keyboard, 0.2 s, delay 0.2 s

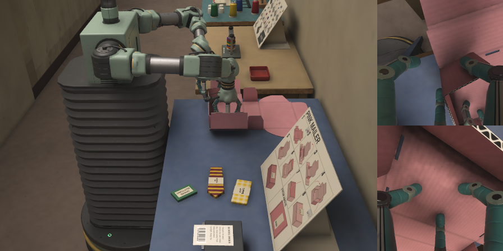R 140 965 1564, 0 100 1, 4 -1 100, 68, tips 0 -42 144, 36 21 144, -36 21 144. L 65 940 1731, 15 99 -1, 97 -14 21, 75, tips 0 45 146, 39 -22 147, -39 -22 147. Base. Camera 980, -2 54 84, 100 4 0

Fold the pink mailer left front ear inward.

L> a5 s23 k1 q7 x1
